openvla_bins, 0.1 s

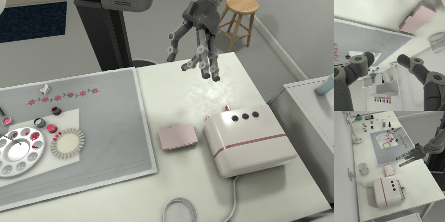R 44 -158 577, -43 83 37, 63 56 -53, 41, tips 0 -39 176, 30 121 161, 0 25 178, -30 121 161. Camera 613, 2 -52 -86

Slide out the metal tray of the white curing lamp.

138 130 128 118 155 131 48 128 131 128 128 128 128 128 128 128 128 128 128
